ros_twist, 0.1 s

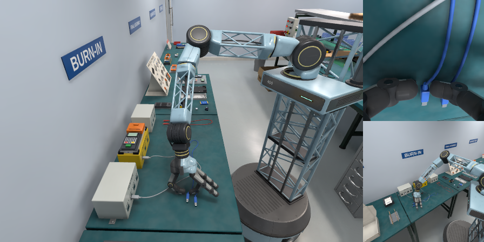R 733 115 8, 5 37 -93, -84 51 16, 14, tips 0 -20 158, 30 125 157, 0 18 160, -30 125 157. Base. Camera 990 620 756, -35 -76 -55, -90 43 -2

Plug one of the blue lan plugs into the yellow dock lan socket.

twist: {linear: {x: 0.001, y: 0.004, z: 0.000}, angular: {x: 0.00, y: 0.00, z: 0.00}}
gripper: {position: 0.012}
thumb: {thumb_x: 0.000, thumb_y: 0.025, thumb_z: 0.003}
index: {index_x: 0.000, index_y: 0.000, index_z: 0.000}
middle: {middle_x: 0.000, middle_y: -0.026, middle_z: 0.002}
ring: {ring_x: 0.000, ring_y: 0.000, ring_z: 0.000}
cmd_vel: {linear: {x: 0.000, y: 0.000}, angular: {z: 0.00}}
